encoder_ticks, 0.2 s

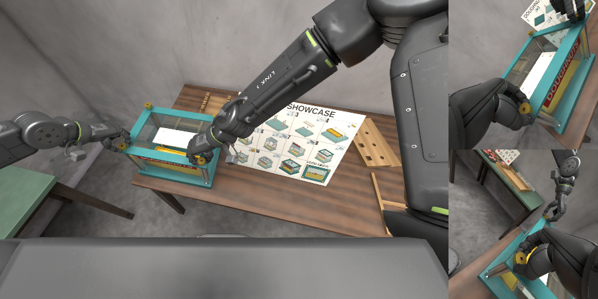R joints 121 3 -140 117 15 -2 94, 362 71 207, -1 0 -100, 4 100 0, 17, tips 12 24 104, 21 53 105, 6 54 105, -8 35 47, -18 35 43. L joints 57 92 -75 121 85 -38 -7, 417 334 205, 0 1 -100, -81 58 1, 17, tips 15 -24 104, 19 -53 105, 5 -54 105, -8 -35 48, -18 -34 43. Torso joints 792. Base. Head 0 58. Camera 121 2 667, 52 0 -85, 0 -100 0
3427,2087,459,3381,2220,2028,3118,17,12,24,104,21,53,105,6,54,105,-8,35,47,-18,35,43,2700,3090,1190,3430,3014,1619,1969,17,15,-24,104,19,-53,105,5,-54,105,-8,-35,48,-18,-34,43,792,0,0,2048,2048,2712

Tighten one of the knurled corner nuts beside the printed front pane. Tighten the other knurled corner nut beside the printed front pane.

3424,2088,489,3453,2330,1810,3202,2,17,49,94,18,40,101,5,41,100,-8,35,47,-18,35,43,2707,3047,1208,3329,3283,1521,1538,2,13,-49,94,18,-41,100,4,-41,98,-8,-35,48,-18,-35,42,792,0,0,2048,2048,2712
